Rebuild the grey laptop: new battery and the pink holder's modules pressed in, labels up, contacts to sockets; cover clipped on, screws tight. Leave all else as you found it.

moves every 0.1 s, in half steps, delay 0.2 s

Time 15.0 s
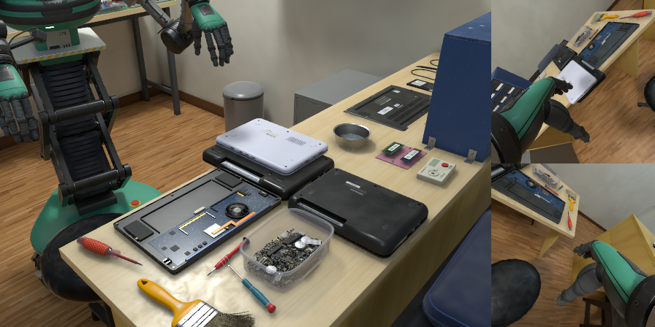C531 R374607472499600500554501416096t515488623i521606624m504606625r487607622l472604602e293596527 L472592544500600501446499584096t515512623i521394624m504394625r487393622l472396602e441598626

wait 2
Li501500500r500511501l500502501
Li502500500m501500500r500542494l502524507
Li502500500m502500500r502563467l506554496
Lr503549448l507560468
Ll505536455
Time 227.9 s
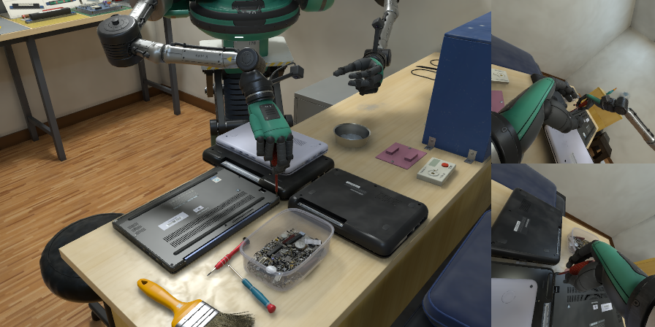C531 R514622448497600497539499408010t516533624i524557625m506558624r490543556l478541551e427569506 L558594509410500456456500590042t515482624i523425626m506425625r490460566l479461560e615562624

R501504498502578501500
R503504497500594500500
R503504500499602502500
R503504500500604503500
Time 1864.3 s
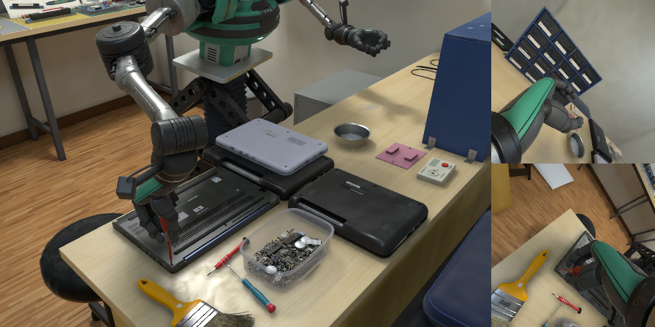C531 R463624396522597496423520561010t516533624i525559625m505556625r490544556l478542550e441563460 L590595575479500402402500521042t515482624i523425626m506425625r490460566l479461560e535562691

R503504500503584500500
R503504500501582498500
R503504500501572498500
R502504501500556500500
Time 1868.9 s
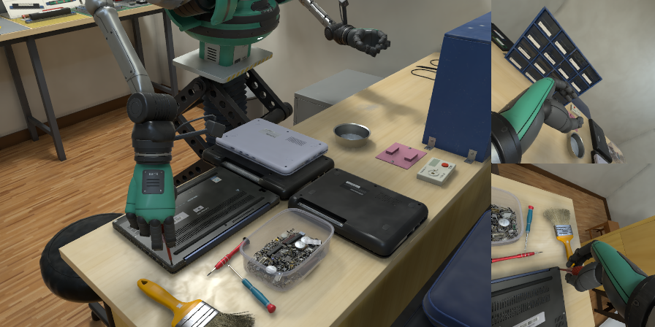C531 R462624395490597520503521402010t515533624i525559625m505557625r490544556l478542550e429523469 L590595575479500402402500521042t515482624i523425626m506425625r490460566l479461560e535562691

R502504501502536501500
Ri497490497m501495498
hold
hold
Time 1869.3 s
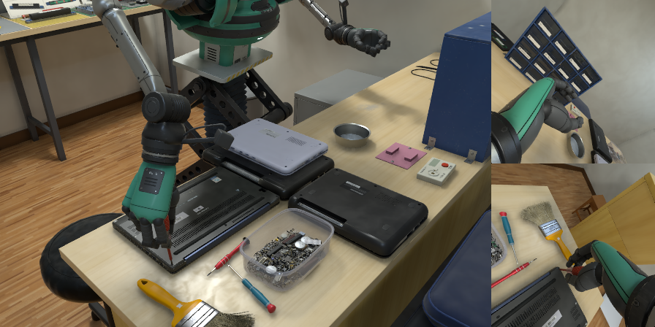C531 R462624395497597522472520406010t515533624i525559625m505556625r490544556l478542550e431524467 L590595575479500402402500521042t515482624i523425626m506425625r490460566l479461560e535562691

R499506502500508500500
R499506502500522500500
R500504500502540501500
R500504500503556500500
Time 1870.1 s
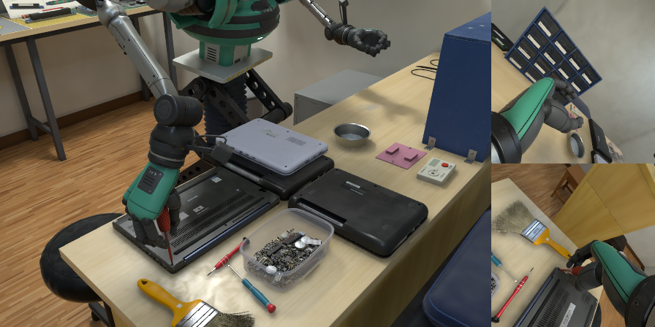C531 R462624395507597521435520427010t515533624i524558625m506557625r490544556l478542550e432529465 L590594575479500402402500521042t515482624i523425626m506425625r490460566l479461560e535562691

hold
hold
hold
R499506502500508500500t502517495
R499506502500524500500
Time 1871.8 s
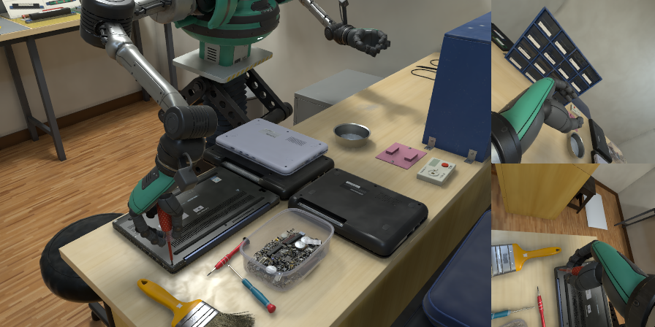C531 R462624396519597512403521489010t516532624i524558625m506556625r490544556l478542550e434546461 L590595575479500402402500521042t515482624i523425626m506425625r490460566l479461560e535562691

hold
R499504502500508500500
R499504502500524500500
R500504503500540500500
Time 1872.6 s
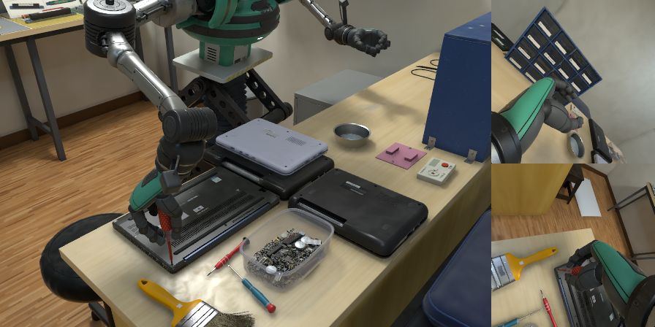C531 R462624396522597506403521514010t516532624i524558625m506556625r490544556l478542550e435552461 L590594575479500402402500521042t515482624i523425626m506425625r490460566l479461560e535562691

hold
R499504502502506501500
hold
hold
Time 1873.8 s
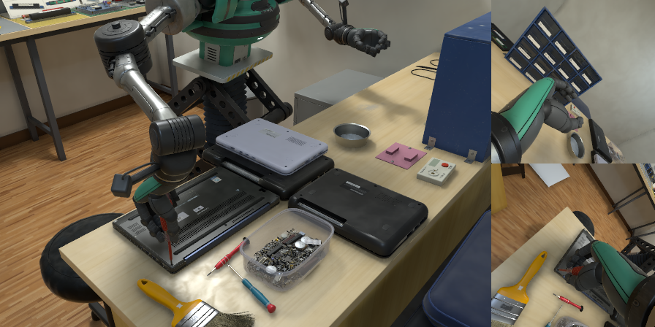C531 R463624397522597493427521565010t516532624i524558625m506556625r490544556l478542550e440562460 L590595575479500402402500521042t515482624i523425626m506425625r490460566l479461560e535562691

hold
R500504500500506500500
hold
hold
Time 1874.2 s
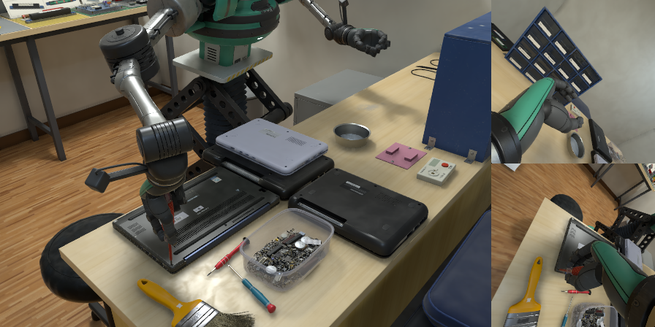C531 R463624396518597487451521584010t516532624i524558625m506556625r490544556l478542550e443564460 L590595575479500402402500521042t515482624i523425626m506425625r490460566l479461560e535562691

R500504500502508501500
R501504498503524500500
R501506498501540498500
R503504500500554500500
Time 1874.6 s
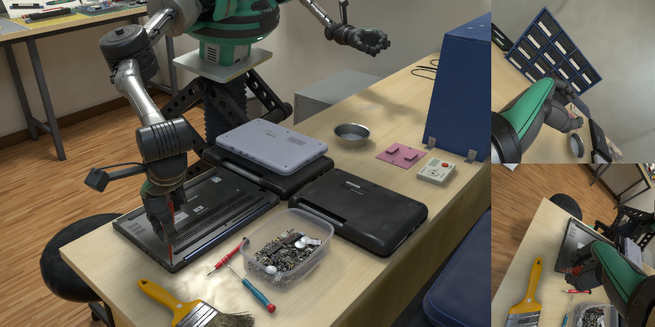C531 R463624397518597486453521586010t516532624i524558625m506556625r490544556l478542550e443564460 L590595575479500402402500521042t515482624i523425626m506425625r490460566l479461560e535562691

R503504500500562500500
R503504500500560500500
R501504498500546500500
R500504500
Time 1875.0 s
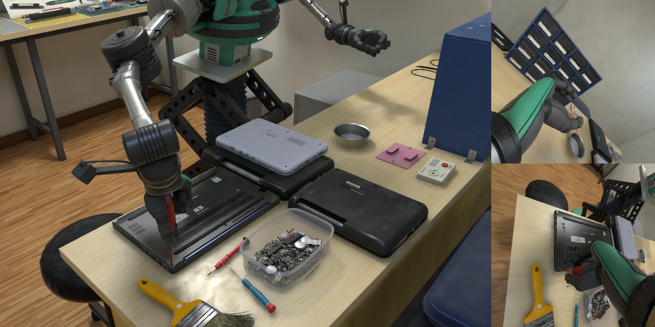C531 R464624396512597481486521597010t516532624i524558625m506556625r490544556l478542550e443565460 L590595575479500402402500521042t515482624i523425626m506425625r490460566l479461560e535562691

R500504500501506498500
hold
hold
R500494500
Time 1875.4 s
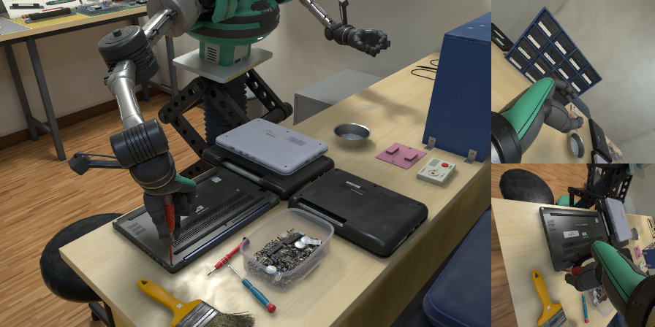C531 R464624396508597479506521598010t516532624i524558625m506556625r490544556l478542550e442564460 L590595575479500402402500521042t515482624i523425626m506425625r490460566l479461560e535562691

R500484500500494500500
R498484499500458500500
R496492499500418500500
R496498499500398500500
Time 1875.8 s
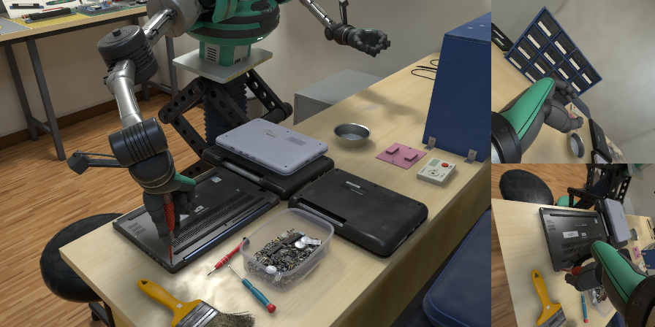C531 R464623396509597479504520598010t516532624i524558626m506556625r490544556l478542550e442564460 L590594575478500402402500522042t515482624i523425626m506425625r490460566l479461560e535562691

R496498499499394502500
R497498497499394502500
R497500497500394500500
R498500496500394500500
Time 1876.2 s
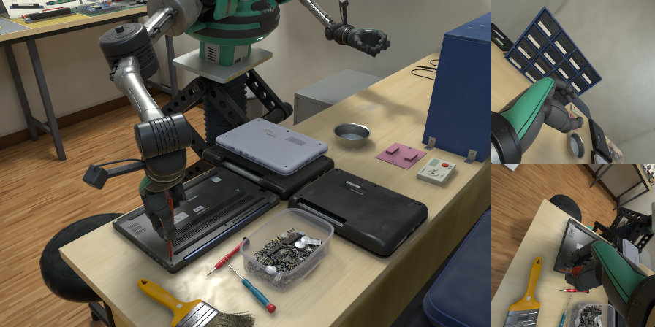C531 R463622396520597489443521579010t516532624i524558626m506556625r490544556l478542550e442562460 L590595575479500402402500521042t515482624i523425626m506425625r490460566l479461560e535562691

R498500496500394500500
R500500497502394501500
R500498497500396500500
R501498496500396500500
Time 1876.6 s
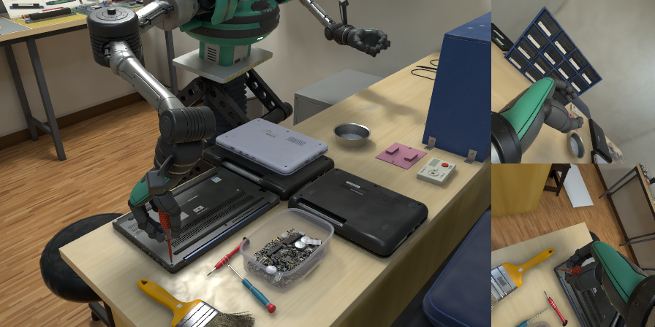C531 R463622396522597507403520516010t516532624i524558626m506557625r490544556l478542550e436553461 L590594575479500402402500521042t515482624i523425626m506425625r490460566l479461560e535562691

R500498497500396500500
R500500497500394500500
R501498496498394499500
R501498496498396499500
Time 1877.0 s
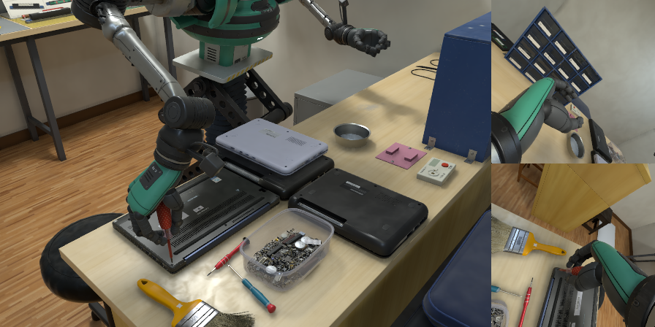C531 R462622395510597521419520444010t516532624i524558626m506557625r490544556l478542550e433535463 L590594575479500402402500521042t515482624i523425626m506425625r490460566l479461560e535562691

R501498498498396499500
R501498498497398497500
R503498497497404497500
R503498497497436497500
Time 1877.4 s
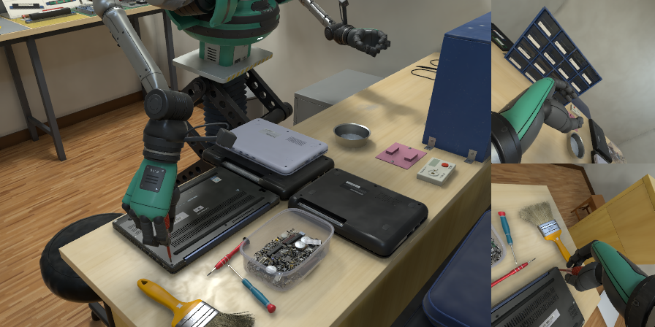C531 R462623395492597523481521404010t516532624i524558626m506557625r490544556l478542550e430524468 L590594575479500402402500521042t515482624i523425626m506425625r490460566l479461560e535562691

hold
R498498499498496499500
hold
R500500500500500500500
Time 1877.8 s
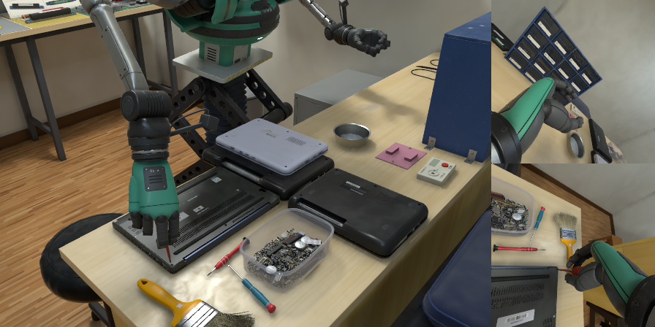C531 R462623394484597516527520406010t516532624i524558626m506557625r490544556l478542550e427523470 L590594575478500402402500522042t515482624i523425626m506425625r490460566l479461560e535562691

hold
hold
R502502501
R505506504
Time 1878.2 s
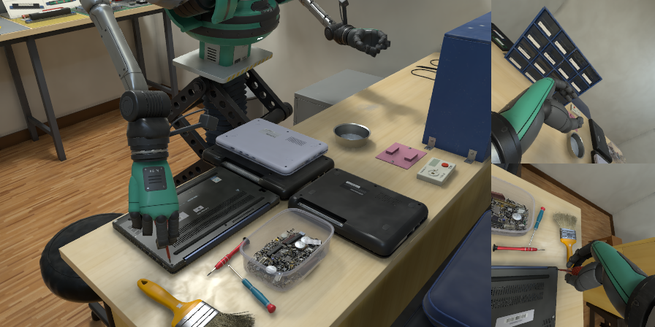C531 R462623394484598515527519406010t516532624i524558626m506557625r490544556l478542550e427523470 L590594575478500402402500522042t515482624i523425626m506425625r490460566l479461560e535562691

hold
R502502501
R500502500t502517494i499491497m499495498
R500504500
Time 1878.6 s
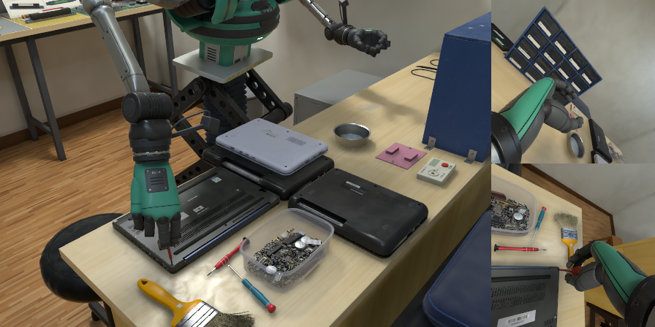C531 R462624395484598515527519406010t516532624i524558626m506557625r490544556l478542550e428523470 L590595575479500402402500521042t515482624i523425626m506425625r490460566l479461560e535562691

R500504500
hold
hold
R500504500502506501500
R499504502502520501500
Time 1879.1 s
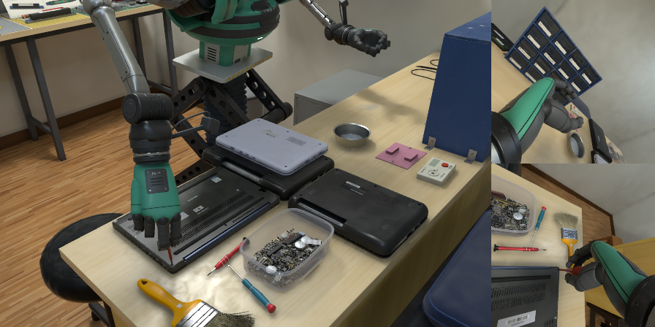C531 R462624395484598515527519406010t516533624i525558626m506556625r490544556l478542550e428523470 L590595575479500402402500521042t515482624i523425626m506425625r490460566l479461560e535562691

R499504502500536500500
R499504502500552500500
R499506502502560501500
R500506500502560501500
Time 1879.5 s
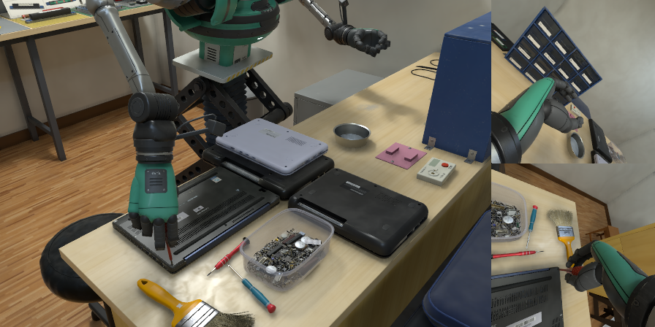C531 R462624395487598518510519402010t516533624i525558626m506556625r490544556l478542550e429523469 L590595575479500402402500521042t515482624i523425626m506425625r490460566l479461560e535562691

R500506500500550500500
R499504502500528500500
hold
hold
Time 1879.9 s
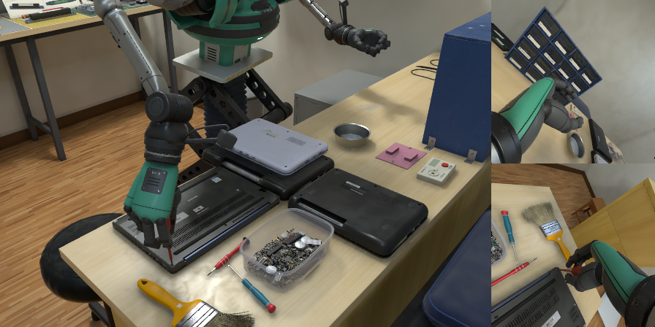C531 R462624395495598521472519406010t516533624i525558626m505556625r490544556l478542550e431525467 L590595575479500402402500521042t515482624i523425626m506425625r490460566l479461560e535562691

hold
R500506500501512498500
R500506500503528500500
R500506500502546501500
R500506500502558501500
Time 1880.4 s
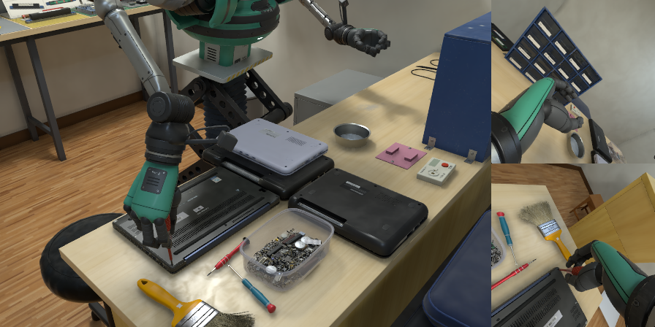C531 R462624395496598522468519407010t516533624i525558626m505556625r490544556l478542550e431525467 L590594575479500402402500521042t515482624i523425626m506425625r490460566l479461560e535562691

R499506502500560500500
R499504502500556500500
R500504500502538501500
R500504500502518501500
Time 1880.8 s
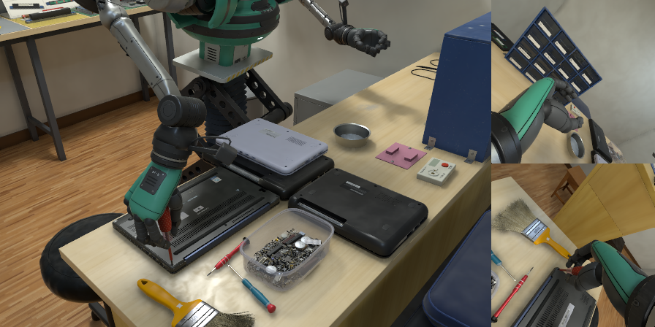C531 R462624395504597522436519425010t516533624i525558626m505556625r490544556l478542550e432530464 L590595575479500402402500521042t515482624i523425626m506425625r490460566l479461560e535562691

hold
hold
hold
R500506500500512500500
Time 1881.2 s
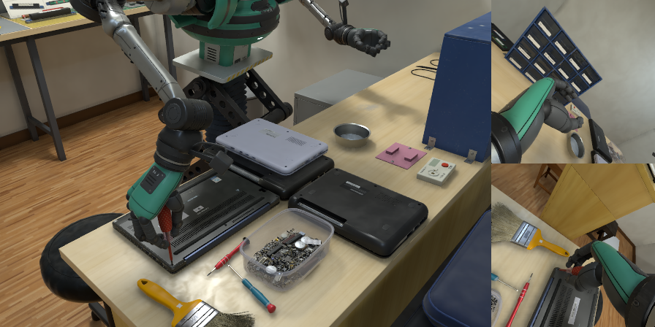C531 R462624395507597521424519438010t516533624i525558626m505556625r490544556l478542550e433534463 L590595575479500402402500521042t515482624i523425626m506425625r490460566l479461560e535562691

R499506502500528500500
R499504502501544498500i497491496m500496498
R499504502501556498500
R497504503502560501500
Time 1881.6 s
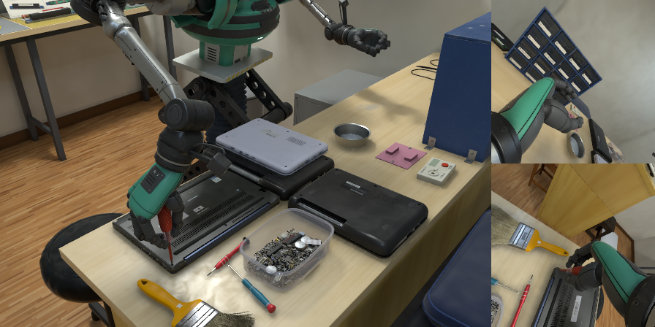C531 R462624395509598520419519445010t516533624i525558626m505556625r490544556l478542550e433536463 L590595575479500402402500521042t515482624i523425626m506425625r490460566l479461560e535562691

R499504504502558501500
R500506503502540501500
R499506502
hold
